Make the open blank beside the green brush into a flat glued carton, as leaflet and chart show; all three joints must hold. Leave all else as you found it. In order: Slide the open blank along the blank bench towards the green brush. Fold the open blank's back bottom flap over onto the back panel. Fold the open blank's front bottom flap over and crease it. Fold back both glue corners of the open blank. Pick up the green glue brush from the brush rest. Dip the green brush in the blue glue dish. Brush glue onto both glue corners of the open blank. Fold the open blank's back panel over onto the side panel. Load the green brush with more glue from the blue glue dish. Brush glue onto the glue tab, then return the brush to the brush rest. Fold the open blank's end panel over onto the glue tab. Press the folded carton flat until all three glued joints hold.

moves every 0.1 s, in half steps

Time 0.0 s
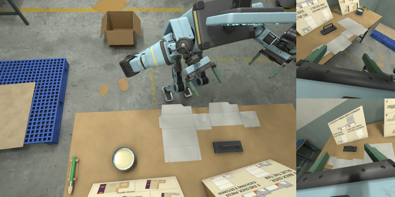C564 R574650335551537422414526456110e484675382 L658672375439555444436507577110e740697429

hold
B499499499
B498495496
B496489492
B493484489
B491479486
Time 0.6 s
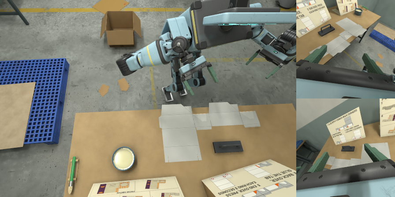C564 R567651336549537421413526458110e477675385 L651672374437555445438507578110e734697426

B489475482
B488471479
B487469477
B486467476
B484465475
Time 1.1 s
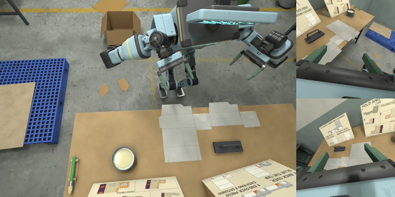C564 R538651341543537418410526465110e454675398 L626672373433555450444507583110e713697418

B484464474
B484464474
B485465475
B486467477
B487470478
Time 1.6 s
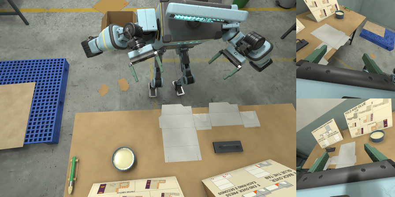C564 R505650351535537414407526474110e426675415 L595672374429555457452507588110e686697410

B488473480
B490477483
B492481486
B494485489
B496490493
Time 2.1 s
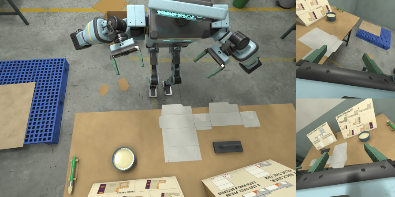C564 R485650359529537412406526480110e410675428 L576672376426555461458507590110e669697407

hold
hold
hold
hold
hold
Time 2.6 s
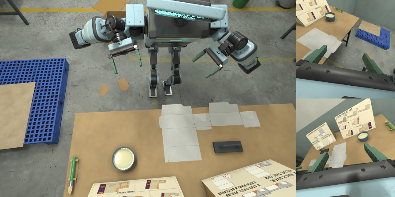C564 R483650359529537412405526480110e409675428 L575672376426555462458507591110e668697406

hold
hold
hold
R501498499499500499500
R501494496497500497500
R502488491494502495500
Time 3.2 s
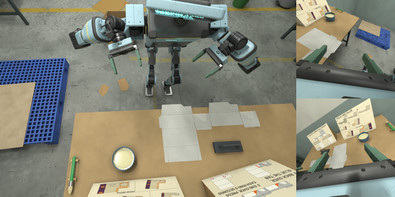C564 R483649359529535411406527480110e409676428 L575672376426555462458507591110e668697406

R502482489490502491500
R505478486487502488500
R506472484485502487500
R509466484482500484500e501502499
R509462484479500481500e499504501
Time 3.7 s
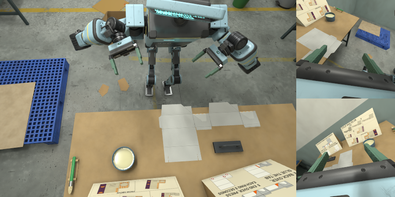C564 R485642354531519407410536477110e409677427 L575672376426555462458507591110e668697406

R509458484478500480500e499506499
R511454485476498479500e499506499
R512448489472494477500e503510497
R515448495469492477500e501512499
R518448501468490479500e503508497
